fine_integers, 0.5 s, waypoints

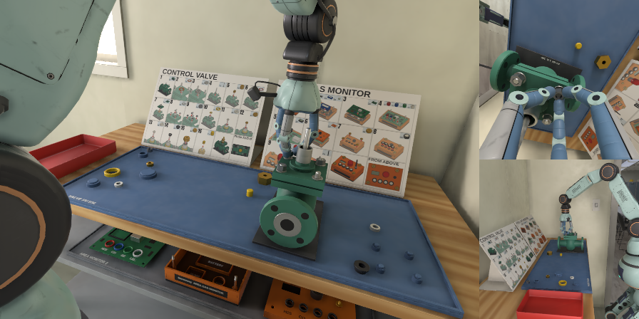R 445 -163 1026, -1 0 -100, 99 -16 -1, 13, tips 0 -15 146, 13 7 146, -11 6 145. Base. Camera -106 -242 1238, 86 30 -41, 36 -93 6
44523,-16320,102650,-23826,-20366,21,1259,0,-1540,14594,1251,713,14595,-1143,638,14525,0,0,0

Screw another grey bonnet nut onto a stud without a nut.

44544,-16245,102729,-28935,-12020,26,1208,0,-1632,14596,1320,817,14594,-1253,727,14537,-54,-28,2
